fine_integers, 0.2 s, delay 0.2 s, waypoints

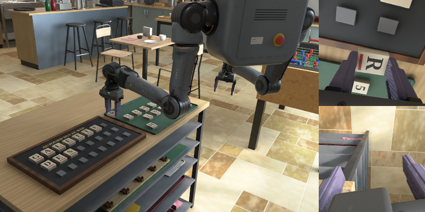R 508 -265 58, 7 0 -100, -67 -74 -5, 94. L 338 464 80, 1 -1 -100, 78 62 0, 45. Base. Camera -928 718 688, 85 -33 -41, -34 -94 5
50836,-26506,5834,-29072,11216,-1063,9400,33758,46355,7981,13644,28199,-25,4527,0,0,0

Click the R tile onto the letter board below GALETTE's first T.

50886,-26515,5884,-29077,11217,-1073,9400,29814,49634,7997,13098,28542,-31,4236,-26,27,0
